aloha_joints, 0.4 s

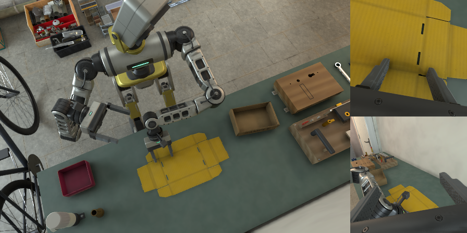R joints 44 35 6 134 -95 79 -5, 395 -139 329, 56 81 -16, 83 -53 19, 110. L joints 77 10 -89 102 -138 92 90, 470 -35 18, 57 0 -82, 0 -100 0, 69. Torso joints 358. Base. Camera 740 -31 1081, -38 10 -92, 33 94 -4
[1.340, 0.171, -1.545, 1.773, -2.404, 1.613, 1.578, 0.63, 0.767, 0.617, 0.101, 2.331, -1.665, 1.387, -0.081, 1.00, 0.358, 0.000, 0.000, 0.000]

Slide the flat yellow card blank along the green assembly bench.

[1.321, 0.030, -1.564, 1.738, -2.417, 1.684, 1.656, 0.63, 0.767, 0.617, 0.101, 2.329, -1.664, 1.387, -0.082, 1.00, 0.357, 0.000, 0.000, 0.000]
